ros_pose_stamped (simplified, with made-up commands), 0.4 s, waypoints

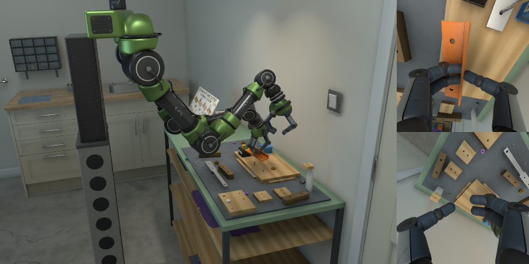R 627 -165 281, 3 8 -100, -71 70 4, 24, tips 0 -21 130, 12 20 130, -12 20 131. L 645 58 104, 0 1 -100, 98 18 0, 0, tips 0 8 128, 12 -8 130, -12 -8 130. Base. Camera -30 -1375 778, 24 91 -34, 96 -26 -3
right_pose: {position: {x: 0.6270, y: -0.1651, z: 0.2808}, orientation: {x: -0.387, y: 0.921, z: 0.032, w: 0.028}}
right_gripper: {position: 0.0244}
right_thumb: {thumb_x: 0.0000, thumb_y: -0.0214, thumb_z: 0.1296}
right_index: {index_x: 0.0115, index_y: 0.0198, index_z: 0.1302}
right_middle: {middle_x: -0.0115, middle_y: 0.0205, middle_z: 0.1312}
left_pose: {position: {x: 0.6451, y: 0.0582, z: 0.1044}, orientation: {x: -0.641, y: -0.767, z: -0.002, w: 0.004}}
left_gripper: {position: 0.0000}
left_thumb: {thumb_x: 0.0000, thumb_y: 0.0078, thumb_z: 0.1282}
left_index: {index_x: 0.0115, index_y: -0.0077, index_z: 0.1302}
left_middle: {middle_x: -0.0115, middle_y: -0.0078, middle_z: 0.1302}
base: {forward: 0.0000, left: 0.0000, turn_left: 0.000}

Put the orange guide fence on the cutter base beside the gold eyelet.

right_pose: {position: {x: 0.6270, y: -0.1654, z: 0.2807}, orientation: {x: -0.387, y: 0.921, z: 0.032, w: 0.028}}
right_gripper: {position: 0.0243}
right_thumb: {thumb_x: 0.0000, thumb_y: -0.0220, thumb_z: 0.1300}
right_index: {index_x: 0.0115, index_y: 0.0199, index_z: 0.1301}
right_middle: {middle_x: -0.0115, middle_y: 0.0201, middle_z: 0.1311}
left_pose: {position: {x: 0.6702, y: 0.0132, z: 0.0775}, orientation: {x: -0.703, y: -0.711, z: 0.000, w: 0.000}}
left_gripper: {position: 0.0002}
left_thumb: {thumb_x: 0.0000, thumb_y: -0.0014, thumb_z: 0.1230}
left_index: {index_x: 0.0115, index_y: 0.0007, index_z: 0.1254}
left_middle: {middle_x: -0.0115, middle_y: 0.0012, middle_z: 0.1247}
